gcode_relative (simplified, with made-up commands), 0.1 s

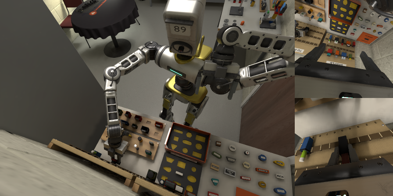R 643 -22 143, 48 16 -87, -32 95 0, 28. L 198 227 467, 49 21 -85, -40 92 0, 110. Base. Camera 565 285 969, -33 -43 -84, -64 76 -13

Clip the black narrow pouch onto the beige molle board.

T1 G91 G1 X2.4 Y0.7 Z-3.2 A0.0 B0.0 C0.0 S22.0
